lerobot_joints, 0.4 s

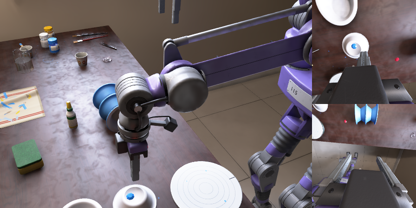R joints 9 12 89 1 84 -9, 481 -254 339, 0 0 -100, 0 -100 0, 80. L joints -10 70 95 -1 83 4, 705 42 67, 3 0 -100, -11 -99 0, 0. Torso joints 317. Camera 848 477 630, -33 -73 -60, -91 41 1
{"right_j1.pos": 9.2, "right_j2.pos": 11.9, "right_j3.pos": 88.9, "right_j4.pos": 0.9, "right_j5.pos": 84.4, "right_j6.pos": -9.2, "right_grip.pos": 100, "left_j1.pos": -10.5, "left_j2.pos": 69.7, "left_j3.pos": 95.0, "left_j4.pos": -1.1, "left_j5.pos": 83.1, "left_j6.pos": 4.2, "left_grip.pos": 0, "t1.pos": 317.3}

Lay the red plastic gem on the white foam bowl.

{"right_j1.pos": 9.3, "right_j2.pos": 11.9, "right_j3.pos": 88.9, "right_j4.pos": 0.9, "right_j5.pos": 84.4, "right_j6.pos": -9.3, "right_grip.pos": 100, "left_j1.pos": -18.3, "left_j2.pos": 65.9, "left_j3.pos": 100.4, "left_j4.pos": -1.8, "left_j5.pos": 84.2, "left_j6.pos": 16.3, "left_grip.pos": 0, "t1.pos": 317.3}
